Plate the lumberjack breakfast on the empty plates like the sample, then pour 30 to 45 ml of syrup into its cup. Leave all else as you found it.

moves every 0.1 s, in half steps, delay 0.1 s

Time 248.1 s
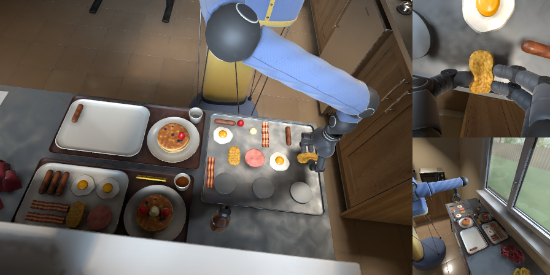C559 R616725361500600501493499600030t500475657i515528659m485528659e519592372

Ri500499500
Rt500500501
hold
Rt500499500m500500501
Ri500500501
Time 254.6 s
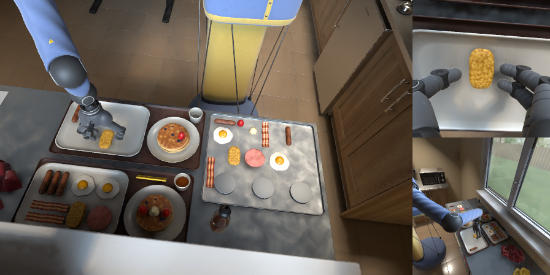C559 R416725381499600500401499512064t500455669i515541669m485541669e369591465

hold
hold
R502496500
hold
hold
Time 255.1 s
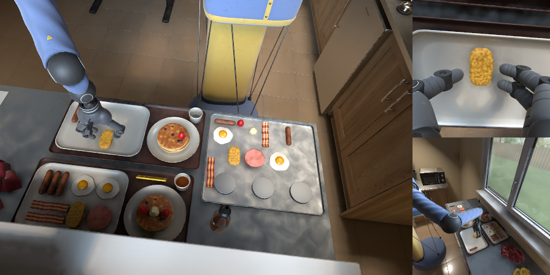C559 R416724381499600500401499512061t500458668i515540669m485541669e369591466

R504494501
hold
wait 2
R502492502
R502488502
hold
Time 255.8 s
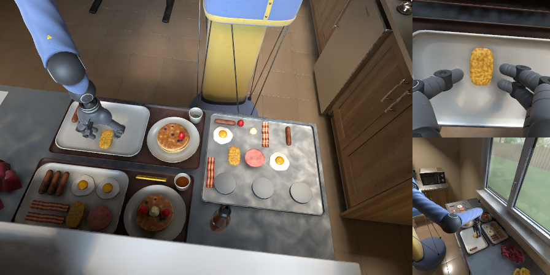C559 R416723381499600500401499512061t500458668i515540669m485541669e369591466

hold
hold
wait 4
Rt500498502i500502502m500502502
Rt500486508i500509506m500509506
Rt500468511i500525510m500525510
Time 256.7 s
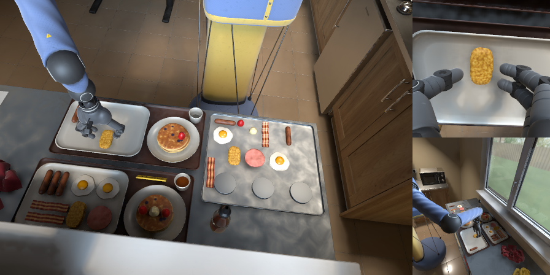C559 R416722381499600500401499512064t500456669i515542670m485542670e369591466

Rt500461507i500537508m500537508
Rt500469501i500534503m500534503
Rt500483499
Rt500493499i500512498m500512498
Rt500496499i500507499
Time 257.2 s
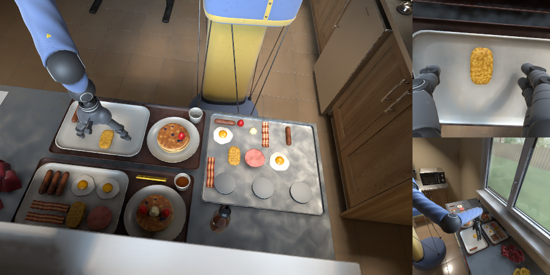C559 R416722381499600500401499512152t500411678i515585679m485585679e369591466

Rt500496498
R506484501500502500500t500507499i500490500m500491500
R512458501500506500500t500512500i500488500m500488500
R531436497500512500500t500513500i500489499m500489500
R559428495500516500500t500510500i500490500m500489500
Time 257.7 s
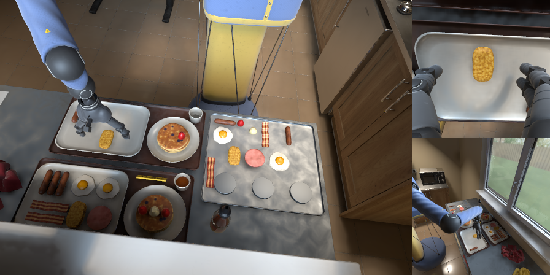C559 R417717381499600500401499515139t500418677i515579679m485579678e369590467

R586438491500518500500t500507500i500489500m500489500
R601456490502518500500t500505500i500488500m500489500e525482438
R607472488502520500500t500505500i500489500m500489500e532484425
R610484486500520500500t500507500i500490500m500489500e534490424
R611492491500522500500t500508500i500495500m500496500e539496421
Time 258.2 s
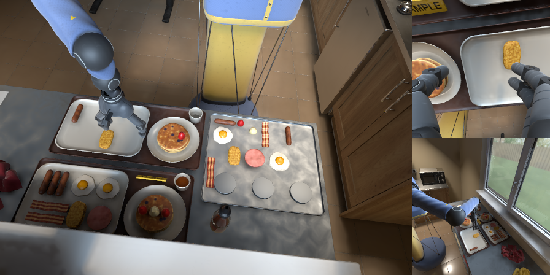C559 R441705378498600500405498532112t500429677i515563678m485563678e373585455

R611496491500522500500t500508500i500496500m500496500e544496418
R611498489500524498500i500500499m500500499e547500419
R613496489500524498500t500499500i500496500m500496500e554500416
R611496489500524500500t500500499i500499500m500499500e556502416
R611496489500524500500i500499500m500499500e560506419
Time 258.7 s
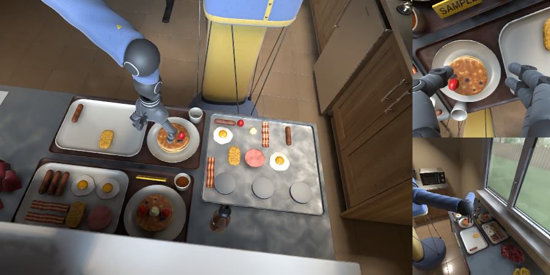C559 R470705375498600501414498551099t500436677i515558678m485558678e386583433

R611498489500524498500t500505500i500497500m500497500e565490421
R611498491500526498500i500501500m500501500e576474419
R611494489498526500500i500501500m500501500e578476421
R611498491500524500500e579500426
R611498489500524498500e575508433
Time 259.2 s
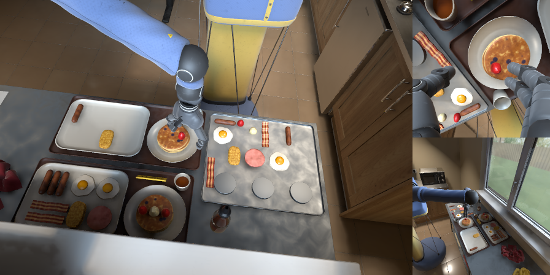C559 R499705371498600501428498570095t500441677i515557678m485557678e406579409

R609498488500524498500e580512436
R611496489498524500500e582510439
R611496491498524500500e587512442
R613498489498522500500e595492444
R611498489500522500500e600476447
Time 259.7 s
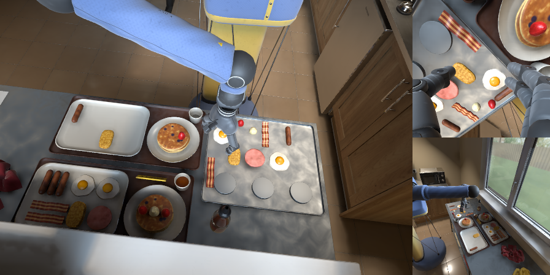C559 R528705368499600501445498584095t500441677i515558678m485558678e429581391

R609498488500522498500e597486455
R609500490498520498500e593506460
R607506490498518500500
R605512491500518500500
R588522493500514500500
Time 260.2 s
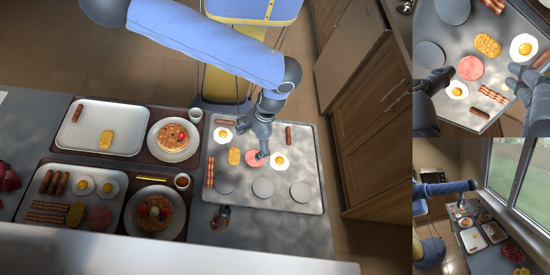C559 R556706365499600501462498592095t500441677i515558678m485558678e457579379

R563528496498510500500
R535524498498506498500
hold
hold
hold
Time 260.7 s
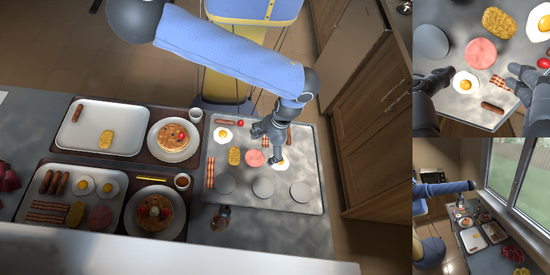C559 R568712363500600502468498595095t500441677i515558678m485558678e469585375

hold
R490524498
R479548493e488530499
R477566493e489538502
R487564495t500503500i500496500m500496500
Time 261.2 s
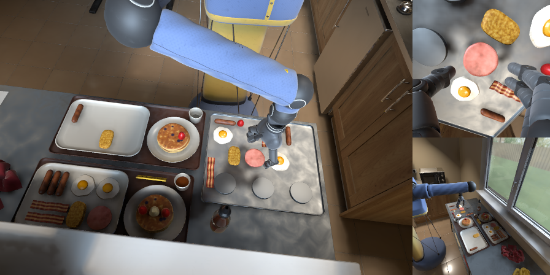C559 R565718362500600502468498595095t500441677i515558678m485558678e468588375

R496556501t500511500i500488500m500488500
R500534500i500488500m500488500
R502518502t500510500i500495500m500495500
Rt500504500i500495500m500495500
Rt500504500
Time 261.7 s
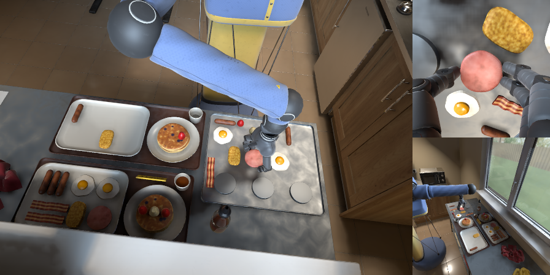C559 R563729362500600501468499595075t500450677i515548678m485548678e468596375

Rt500502500i500498500m500498500
Rt500506500i500497500m500497500
Rt500509499i500494500m500494500
Ri500494499m500494499
Rt500509499i500493499m500493499
Rt500508499i500493499m500493499
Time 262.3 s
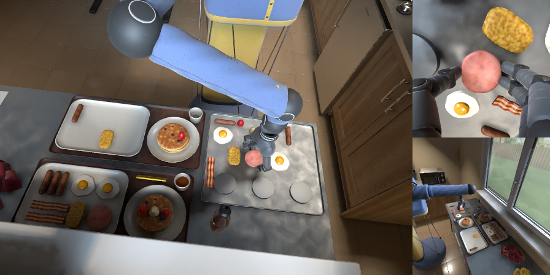C559 R563729362500600501468499595068t500454676i515544678m485544678e468596375

Rt500505500i500496500m500497500
Rt500501500i500499500m500500501
R502498502i500500501
R502486502
R502470502
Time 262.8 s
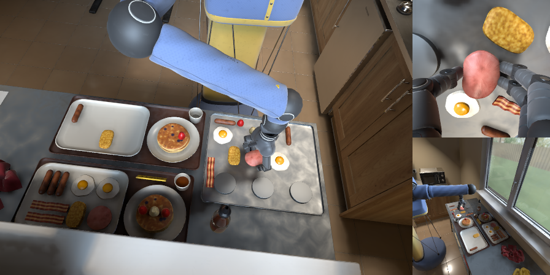C559 R563729362500600501468499595062t500457676i515542678m485541678e468596375

R502448502
R502436502
R502454502
Rt500501500
R502498500
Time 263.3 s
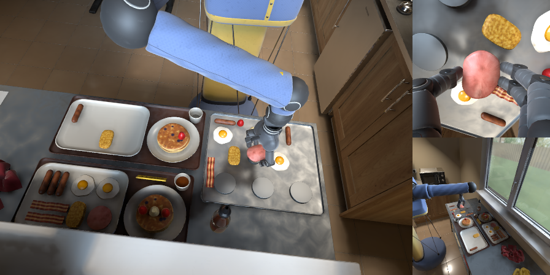C559 R563718362500600501468499595064t500456676i515543679m485542678e466589375

hold
hold
R491466504500506502500
R476438505500512502500e471460510
R447430508500516500500e440454521
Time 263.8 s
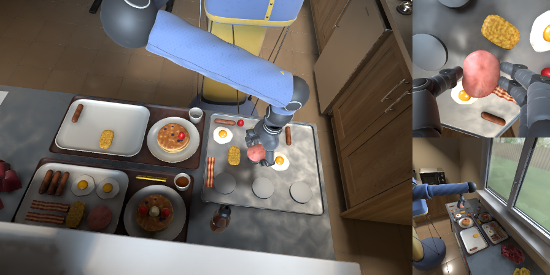C559 R563716362500600502470498595064t500456676i515543679m485542679e465588376

R421444515500518500500
R402458514500520500500
R396476515502522500500
R396486515502524500500e403496547
R396492515502524500500e404496552
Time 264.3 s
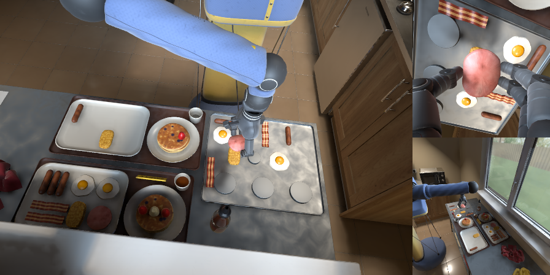C559 R541703365500600501487499599064t500456676i515543679m485542679e443579384

R394496515500524502500e403500556
R392498516500524502500e402504562
R394498517502526502500e405506564
R394498517502526500500e413506568
R394496515500526500500e416504573
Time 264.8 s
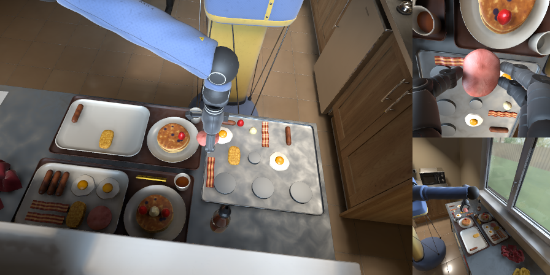C559 R513703368500600501509499600064t500456676i515543679m485542679e418579400

R394496517500526502500e412506578
R393498519500526502500e420508580
R396498517500526502500e426504580
R394498515502526502500
R394496515502526500500
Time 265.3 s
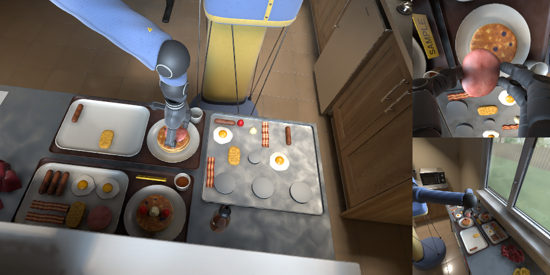C559 R484703372501600501533499595064t500456676i515543679m485542679e396580420

R392500516500526500500
R392500516500524502500e441512589
R394504517500522502500e450508583
R398510516500522502500e455512580
R402526514500522502500e463518570
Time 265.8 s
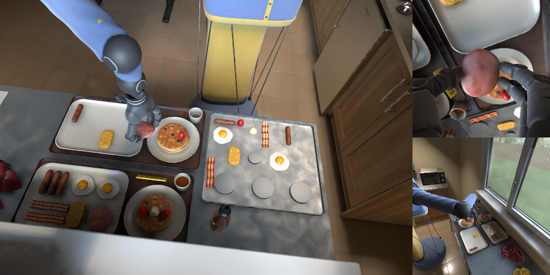C559 R455704376501600501553498585064t500456676i515543679m485542679e379582443

R411540514500520502500
R436552510500516502500
R466554506500510502500
R487548503500506502500
R500540502
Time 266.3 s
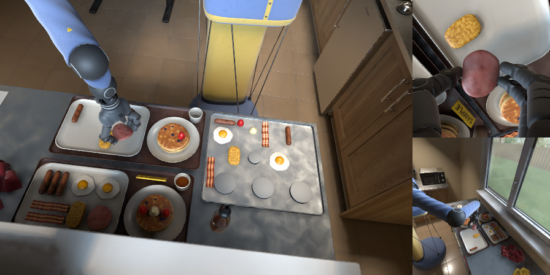C559 R435715379501600501566498575064t500456676i515543679m485542679e373588455

R503534503
R503532503
R502526502
R502518502e501504496
R502506500
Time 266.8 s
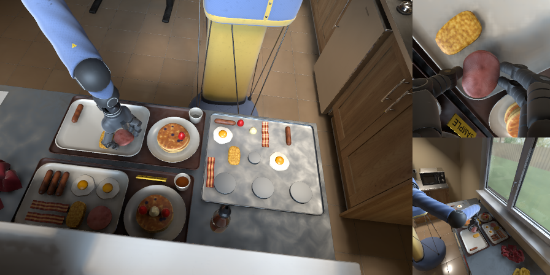C559 R435725379501600501567498575064t500456676i515543679m485542679e374592453

R502500500t500501500
R502498500t500497501i500502500m500503500
R502500502t500491501i500509500m500510500
Rt500488500i500513500m500514500
Rt500490499i500511499m500512499
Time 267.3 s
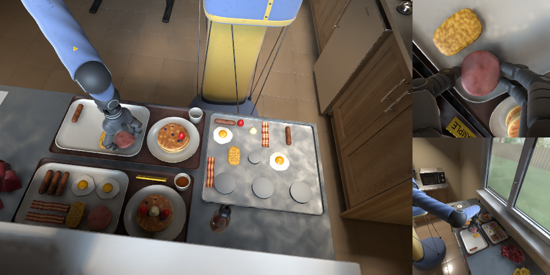C559 R435727379501600501567499575073t500451677i515546679m485546679e374592453

Rm500507499
Rm500502500
R502494500i500501500
R502480500
R502468500t500498500
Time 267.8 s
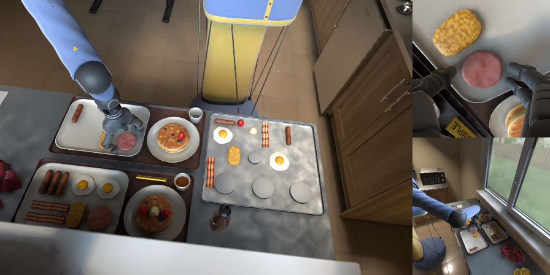C559 R435727379501600501567499575092t500443676i515557678m485557678e374592453

R502472502
Rt500501500
Rt500501500
hold
hold
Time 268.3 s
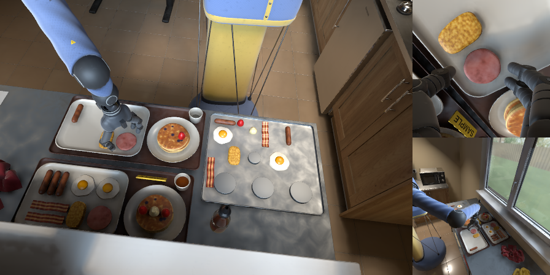C559 R435723379501600501567499575093t500442676i515557678m485556678e373591454

Rt500495502i500504501m500505501
Rt500485503i500515502m500516502
Rt500475502i500521502m500522502
Rt500476499i500527499m500527498
Rt500482497
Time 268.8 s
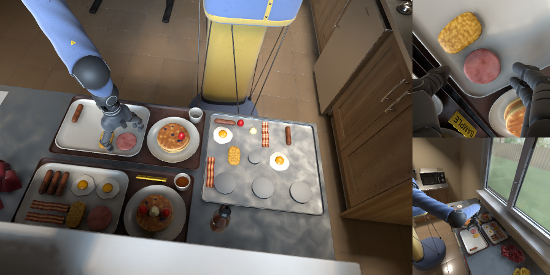C559 R435723379501600501567499575122t500427679i515571680m485571681e373591454

Ri500511498m500511498
Rt500496499
Rt500498500
R502492500t500499500
R504468501500502500500
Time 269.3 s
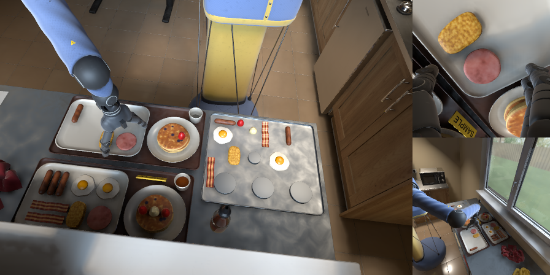C559 R435723379501600501567499575153t500409677i515591678m485591678e373591454

R512440501500506500500t500504500i500495500m500495500
R543426493500512500500t500512500i500488500m500488500e505474489
R575430486500520500500t500511500i500488500m500489500e520474459
R601448482502524500500t500510499i500489499m500490499e534480432
R611470482502526500500t500507500i500489500m500490500e543488420
